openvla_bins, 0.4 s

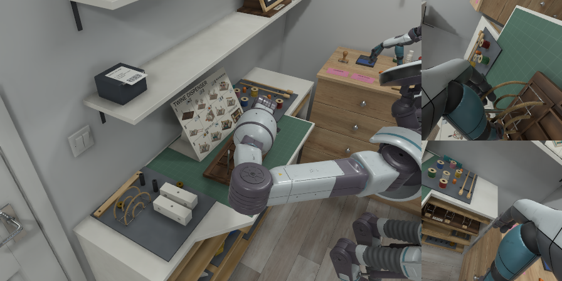R 863 -374 1638, 0 78 63, -69 -45 57, 119, tips 21 -14 152, 30 130 154, 6 130 155. L 183 -57 1526, -43 53 73, -50 54 -68, 47, tips 21 -23 153, 30 -89 154, 6 -92 154. Base. Camera 1034, -1 -78 -63

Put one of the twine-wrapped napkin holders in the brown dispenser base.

128 128 128 128 128 128 255 128 128 128 128 128 128 128 128 128 128 134 133 128 128 128 99 128 128 128 128 128 128 128 128 128 128 128 128
